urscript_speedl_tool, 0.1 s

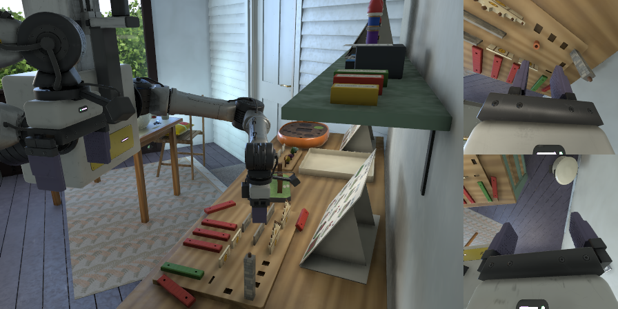R -229 189 488, 0 100 0, -27 0 -96, 94. L 66 500 898, 0 100 0, -2 0 -100, 40. Base. Camera 690, -1 34 94, 100 2 0

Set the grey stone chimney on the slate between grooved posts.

speedl(in_tool([0.000, 0.000, 0.000, 0.00, 0.00, 0.00]), a=5) # right
rq_move(0) # right
speedl(in_tool([-0.034, 0.241, -0.028, 0.02, 0.00, 0.61]), a=5) # left
rq_move(147) # left
set_base([0.000, 0.000, 0.00])
